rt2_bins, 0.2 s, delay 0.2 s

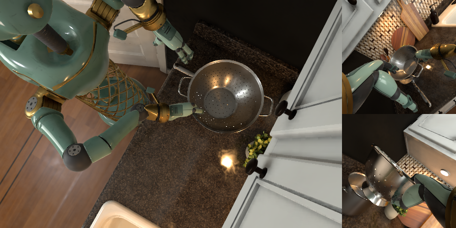R 491 53 1116, 51 31 -80, 69 41 59, 0, tips 12 30 105, 17 40 105, 4 45 105. L 347 134 1280, 0 0 -100, -100 0 0, 81, tips 13 10 103, 18 -89 104, 3 -89 105. Camera 472 -83 1922, -6 10 -99, 87 49 -1

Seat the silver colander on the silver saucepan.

0 137 142 128 131 130 128 255 128 128 128 128 128 128 128 128 128 128 128 128 128 128 128 0 128 128 128 128 128 128 128 128 128
